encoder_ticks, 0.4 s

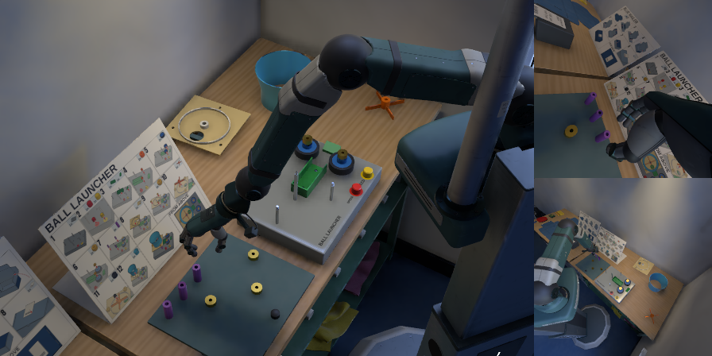R joints -72 69 88 -14 -1, 239 585 987, 1 -1 -100, 30 95 -1, 41, tips 15 19 124, 24 75 125, 6 75 125. Torso joints 941. Base. Camera -683 785 2249, 63 -24 -74, -35 -94 0
1233,2834,3054,1890,2036,41,15,19,124,24,75,125,6,75,125,941,0,0,2048

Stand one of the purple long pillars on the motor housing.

1172,2974,2779,2022,2048,41,15,20,124,24,74,125,6,74,125,941,0,0,2048
